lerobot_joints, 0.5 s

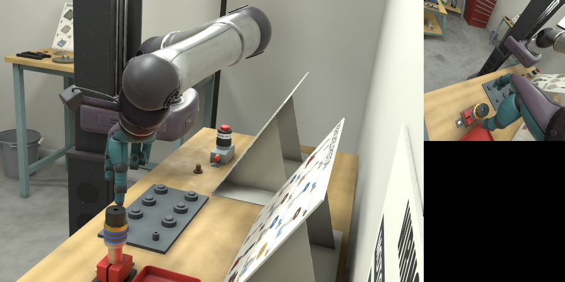R joints 46 70 -73 65 37 108 137, 114 -482 179, -7 -4 -100, -42 91 0, 80, tips 15 -1 124, 24 94 126, 6 95 125, -10 40 65, -22 40 59. Torso joints 753. Base. Camera 354 -1195 536, -11 93 -34, 99 15 8
{"j1.pos": 45.9, "j2.pos": 70.3, "j3.pos": -72.6, "j4.pos": 65.3, "j5.pos": 36.9, "j6.pos": 108.2, "j7.pos": 137.4, "grip.pos": 84, "thumb_x.pos": 14.8, "thumb_y.pos": -0.8, "thumb_z.pos": 124.4, "index_x.pos": 23.8, "index_y.pos": 94.1, "index_z.pos": 125.6, "middle_x.pos": 6.4, "middle_y.pos": 94.7, "middle_z.pos": 125.2, "ring_x.pos": -9.6, "ring_y.pos": 40.4, "ring_z.pos": 65.1, "little_x.pos": -21.8, "little_y.pos": 39.9, "little_z.pos": 58.8, "t1.pos": 752.5, "forward.pos": 0.0, "left.pos": 0.0, "turn_left.pos": 0.0}

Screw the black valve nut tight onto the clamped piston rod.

{"j1.pos": 25.5, "j2.pos": 67.7, "j3.pos": -82.1, "j4.pos": 84.6, "j5.pos": 25.8, "j6.pos": 91.8, "j7.pos": 130.7, "grip.pos": 84, "thumb_x.pos": 14.3, "thumb_y.pos": -0.9, "thumb_z.pos": 124.1, "index_x.pos": 23.7, "index_y.pos": 94.7, "index_z.pos": 125.6, "middle_x.pos": 6.4, "middle_y.pos": 94.7, "middle_z.pos": 125.3, "ring_x.pos": -9.6, "ring_y.pos": 40.4, "ring_z.pos": 65.3, "little_x.pos": -20.8, "little_y.pos": 38.9, "little_z.pos": 59.8, "t1.pos": 752.5, "forward.pos": 0.0, "left.pos": 0.0, "turn_left.pos": 0.0}
